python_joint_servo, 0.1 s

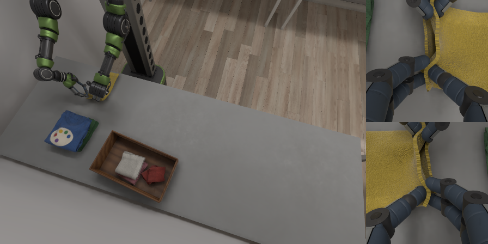R joints -9 22 49 29 -98 -9, 535 -28 846, 18 53 -83, 98 0 22, 0, tips 0 -8 147, 12 6 147, -12 7 148. L joints -5 21 50 27 -100 -12, 536 61 846, 18 -53 -83, -98 0 -21, 0, tips 0 8 147, 12 -5 147, -12 -6 148. Torso joints 788. Base. Camera 887 732 1835, -33 -9 -94, -28 96 1
right.servo_j([-0.155, 0.379, 0.861, 0.501, -1.712, -0.156])
right.gripper.move(0.000)
right.move_thumb(0.000, -0.008, 0.147)
right.move_index(0.012, 0.006, 0.147)
right.move_middle(-0.012, 0.007, 0.148)
left.servo_j([-0.088, 0.374, 0.868, 0.467, -1.749, -0.209])
left.gripper.move(0.000)
left.move_thumb(0.000, 0.008, 0.147)
left.move_index(0.012, -0.005, 0.147)
left.move_middle(-0.012, -0.006, 0.148)
torso.move(0.788)
base.move(0.000, 0.000, 0.000)

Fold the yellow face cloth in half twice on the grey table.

right.servo_j([-0.159, 0.300, 1.047, 0.494, -1.734, -0.136])
right.move_thumb(0.000, 0.008, 0.140)
right.move_index(0.012, -0.005, 0.142)
right.move_middle(-0.012, -0.006, 0.143)
left.servo_j([-0.088, 0.294, 1.055, 0.468, -1.769, -0.198])
left.move_thumb(0.000, -0.008, 0.139)
left.move_index(0.012, 0.006, 0.142)
left.move_middle(-0.012, 0.006, 0.143)
